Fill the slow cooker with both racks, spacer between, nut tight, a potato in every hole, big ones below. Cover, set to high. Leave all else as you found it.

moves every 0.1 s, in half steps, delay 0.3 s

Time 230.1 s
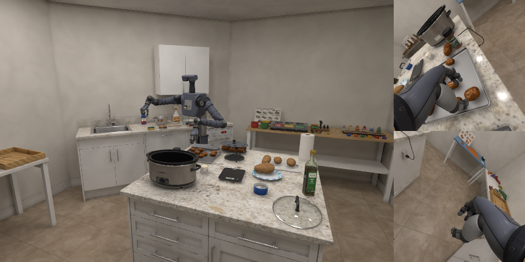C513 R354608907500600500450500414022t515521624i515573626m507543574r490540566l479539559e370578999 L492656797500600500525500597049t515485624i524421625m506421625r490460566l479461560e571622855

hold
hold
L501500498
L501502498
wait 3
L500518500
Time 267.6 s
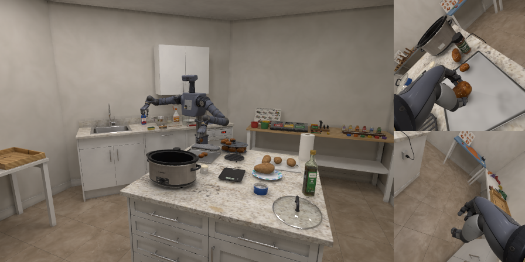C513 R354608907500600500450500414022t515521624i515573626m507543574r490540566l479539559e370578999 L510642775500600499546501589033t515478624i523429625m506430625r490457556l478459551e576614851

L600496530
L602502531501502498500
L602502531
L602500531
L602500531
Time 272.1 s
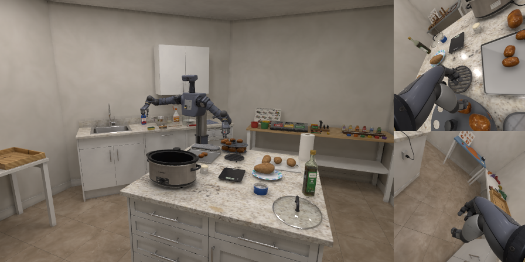C513 R354608907500600500450500414022t515521624i515573626m507543574r490540566l479539559e370578999 L563635779500600500489500599047t514484624i524422625m506422626r490459566l479461560e586617875

L405498445499472502500e457472406
L405500445500472500500t501501500i500499500
L408502444500472500500
L409508445499472502500
L413526450499472502500
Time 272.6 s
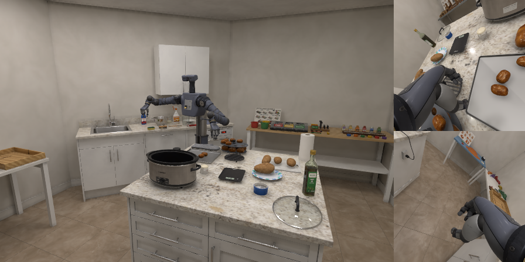C513 R354608907500600500450500414022t515521624i515573626m507543574r490540566l479539559e370578999 L538635763501600500464500593048t515485624i524422625m506421625r490459566l479461560e576613851

L421550457499474502500
L443572471500478500500
L465584484498482499500
L483572493497486501500
L493550496499492502500
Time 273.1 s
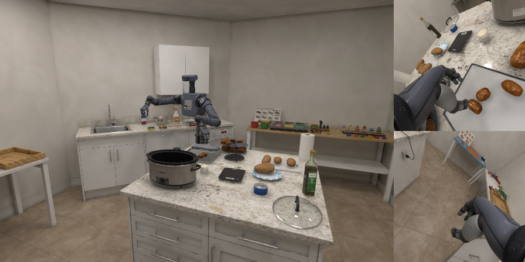C513 R354608907500600500450500414022t515521624i515573626m507543574r490540566l479539559e370578999 L515643750500600501440500580049t515485624i524421625m506421625r490459566l479461560e553612832

L498526499
hold
hold
hold
L500518500
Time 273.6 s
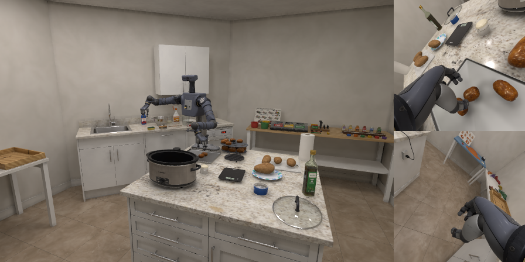C513 R354608907500600500450500414022t515521624i515573626m507543574r490540566l479539559e370578999 L512657748500600500433500575049t515485624i524421625m506421625r490459566l479461560e542618832

L500538500
L498556499
L498562499499500502500
L500556500
L500540500
L500520500
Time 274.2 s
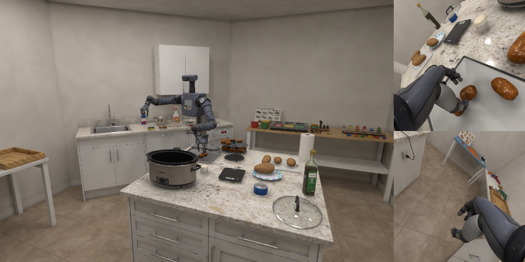C513 R354608907500600500450500414022t515521624i515573626m507543574r490540566l479539559e370578999 L512665748500600500433500575049t515485624i524421625m506421625r490459566l479461560e541620834

hold
hold
Lt500496500i500504500m500503500
Lt500488500i500512500m500511500
Lm500511500
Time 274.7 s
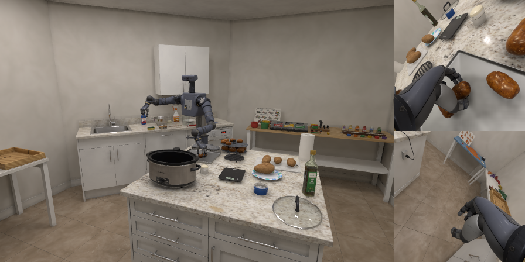C513 R354608907500600500450500414022t515521624i515573626m507543574r490540566l479539559e370578999 L512674748500600500433500575049t515485624i524421625m506421625r490459566l479461560e539622835

Lt500489500i500511500m500511500
Lt500498500i499499500m500499500l500500499
Lt500491498i499501499m500501498r500500497l501499498
Lt501484495i499504498m500504497l501500497
Lt501484496i499506498m500507497r500500497l501499497
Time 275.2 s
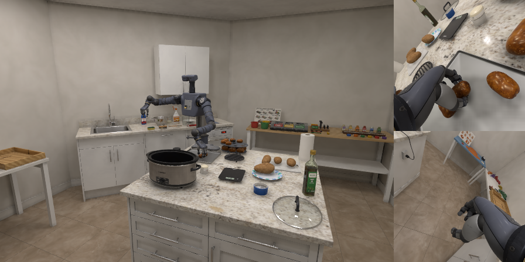C513 R354608907500600500450500414022t515521624i515573626m507543574r490540566l479539559e370578999 L512674748500600500433500575035t515480625i524430626m506429626r490459566l479461560e539622835

L500498500t501484496i499510498m499510497r500500497
L500486500t501485497m499510498r500500497l501500497
L500474500r500500497l500500498
L500462500r500500497l500500498
L502454501m500508498r500500497l500500498
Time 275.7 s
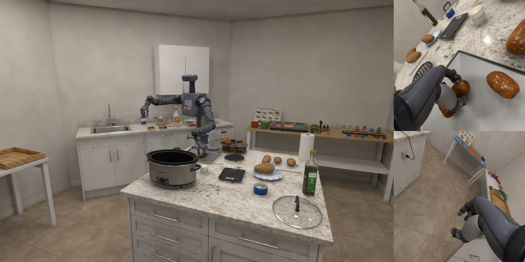C513 R354608907500600500450500414022t515521624i515573626m507543574r490540566l479539559e370578999 L512673748500600500433500575033t516477624i524429625m506428625r490459562l479460556e539622835

L502460501
L500472500t501483496i499508499r500499498l500499498
L500484500e506490494
hold
Lr499499499l500499499
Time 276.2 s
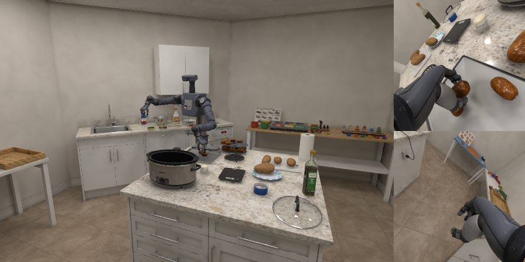C513 R354608907500600500450500414022t515521624i515573626m507543574r490540566l479539559e370578999 L512664748500600500433500575033t516478624i524430625m506429625r491460558l479460553e541620834

hold
L500496500
L502480501500504500500t500483496r500499499
L508458502500508500500
L515434506500514500500
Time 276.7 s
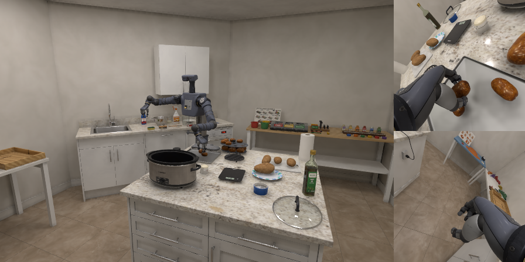C513 R354608907500600500450500414022t515521624i515573626m507543574r490540566l479539559e370578999 L512662748500600500433500575033t516478624i523429625m506429625r490458557l478459551e542619833

L523416509500518500500
L540414514500524500500
L560422521500530500500
L578444529500534500500
L589466533502536501500
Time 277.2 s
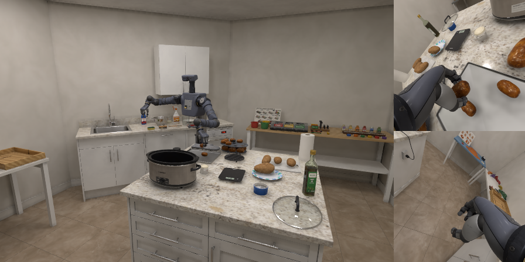C513 R354608907500600500450500414022t515521624i515573626m507543574r490540566l479539559e370578999 L515647749500600500443500582033t515478624i523430625m506429625r490457556l478459551e549615833

L594484534502536501500
L596492535500536500500
L597498536501534498500
L600498535501534498500
L600498535498534499500
